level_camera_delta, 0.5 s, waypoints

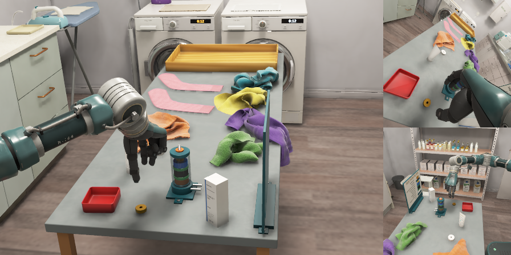R -134 519 950, 0 100 -1, 25 1 97, 61, tips 15 9 124, 24 84 125, 6 84 125, -10 40 65, -22 39 59. Base. Camera 629, -2 41 91, 100 5 0

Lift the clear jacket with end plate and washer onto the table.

R556460550500565500499t500500500i500500500m500500500r500500501l500500500
